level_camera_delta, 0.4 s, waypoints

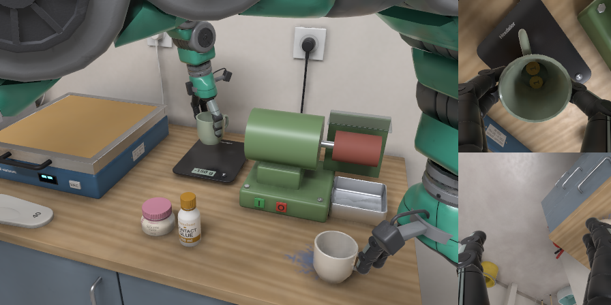R 206 347 295, 0 100 0, -42 0 91, 126, tips 0 -75 146, 12 74 147, -12 74 147. L -49 435 951, 14 99 7, 47 0 -88, 65, tips 0 43 145, 12 -40 147, -12 -40 147. Camera 550, 0 48 88, 100 0 0

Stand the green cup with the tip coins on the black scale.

R500500500500500500500 L512543517501500499485t500479497i500516498m500516498
